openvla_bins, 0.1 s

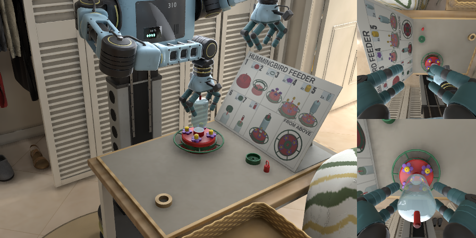R 73 -28 1275, -2 89 46, -81 26 -53, 59, tips 19 -37 120, 19 38 120, -19 38 120, -19 -37 119. L 254 -216 1137, -2 88 47, -83 25 -50, 45, tips 19 31 115, 19 -31 115, -19 -31 115, -19 31 115. Base. Camera 711, 1 -89 -46

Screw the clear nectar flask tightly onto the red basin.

128 128 128 128 128 128 136 128 128 128 128 128 128 128 128 128 128 128 128 128 128 128 128 128 128 104 128 128 128 128 128 128 128 128 128 128 128 128 128 128 128
